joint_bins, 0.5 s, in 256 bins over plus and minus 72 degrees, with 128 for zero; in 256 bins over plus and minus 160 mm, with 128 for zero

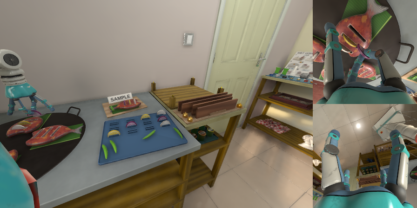R joints 88 102 -56 123 122 -104 -42, 301 -379 424, 0 0 -100, 0 100 0, 126, tips 0 -73 123, 72 0 123, 0 72 123, -72 0 123. L joints -40 73 24 74 -95 73 18, 130 759 75, 0 0 -100, 60 80 0, 0, tips 0 6 123, 80 0 121, 0 -7 123, -76 0 121. Torso joints 531. Base. Head 40 27. Camera 146 59 334, 68 57 -45, 64 -77 0

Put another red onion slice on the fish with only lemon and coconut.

128 128 128 128 128 128 128 255 128 128 128 128 128 128 128 128 128 128 128 128 133 126 124 113 129 127 112 0 128 128 128 128 128 128 128 128 128 128 128 128 128 128 128 128 128 128
